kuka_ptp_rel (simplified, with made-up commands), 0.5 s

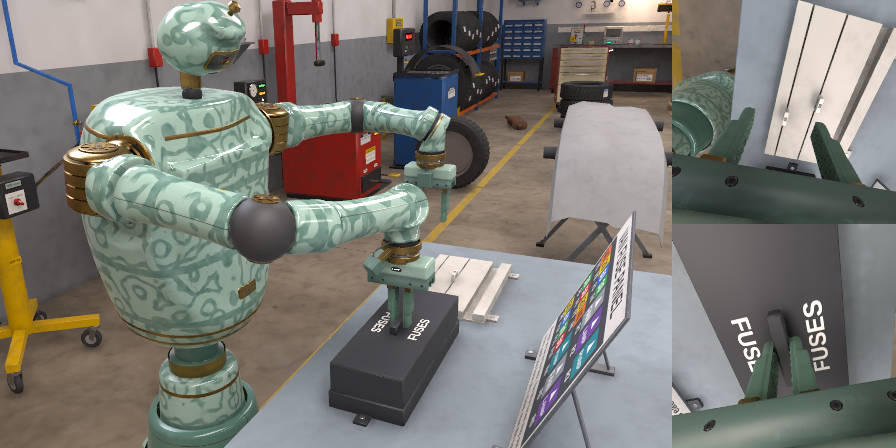R joints 89 7 -95 81 -127 100 -47, 474 15 99, 0 0 -100, -100 0 0, 14. L joints 87 78 -80 114 125 -112 -17, 401 397 174, 0 1 -100, 100 1 0, 60. Torso joints 355. Base. Camera 819 -911 618, -43 84 -32, 90 45 -3

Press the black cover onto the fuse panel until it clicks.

R: PTP_REL {A1 0.24, A2 0.09, A3 0.04, A4 0.06, A5 0.17, A6 0.15, A7 -0.17}
R: GRIP(39.7)
